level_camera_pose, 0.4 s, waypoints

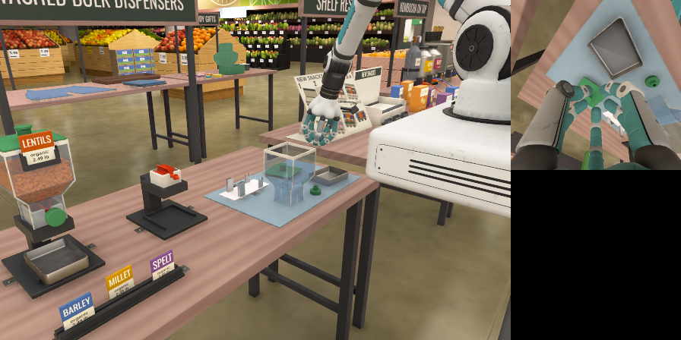R 201 343 1188, -18 97 14, -74 -4 -67, 28, tips 0 -22 147, 21 -7 147, 13 18 147, -13 18 146, -21 -7 147. Base. Camera 480, 0 36 93, 100 1 0
R550586547482597514426496433028t500500500i500500500m500500500r500500500l500500500 B500500500

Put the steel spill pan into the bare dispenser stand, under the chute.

R572599552486598489427482434027
